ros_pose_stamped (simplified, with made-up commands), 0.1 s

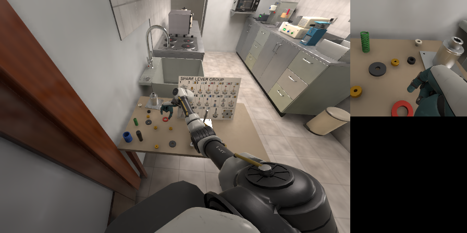R 610 -263 49, -15 35 -93, 92 39 0, 36, tips 15 11 124, 15 82 125, 7 43 74, -10 40 66, -21 39 60. Base. Head -29 46. Camera 85 -42 672, 58 -33 -75, -48 -88 2
pose: {position: {x: 0.6102, y: -0.2632, z: 0.0490}, orientation: {x: -0.543, y: -0.817, z: -0.107, w: 0.161}}
gripper: {position: 0.0360}
thumb: {thumb_x: 0.0150, thumb_y: 0.0115, thumb_z: 0.1244}
index: {index_x: 0.0151, index_y: 0.0816, index_z: 0.1255}
middle: {middle_x: 0.0065, middle_y: 0.0433, middle_z: 0.0743}
ring: {ring_x: -0.0101, ring_y: 0.0404, ring_z: 0.0664}
little: {little_x: -0.0213, little_y: 0.0391, little_z: 0.0600}
base: {forward: 0.0000, left: 0.0000, turn_left: 0.000}
head: {pan: -0.499, tilt: 0.800}

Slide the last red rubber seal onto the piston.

pose: {position: {x: 0.6116, y: -0.2626, z: 0.0478}, orientation: {x: -0.544, y: -0.817, z: -0.107, w: 0.158}}
gripper: {position: 0.0357}
thumb: {thumb_x: 0.0151, thumb_y: 0.0113, thumb_z: 0.1244}
index: {index_x: 0.0151, index_y: 0.0820, index_z: 0.1254}
middle: {middle_x: 0.0066, middle_y: 0.0431, middle_z: 0.0740}
ring: {ring_x: -0.0102, ring_y: 0.0406, ring_z: 0.0660}
little: {little_x: -0.0210, little_y: 0.0393, little_z: 0.0595}
base: {forward: 0.0002, left: 0.0000, turn_left: 0.000}
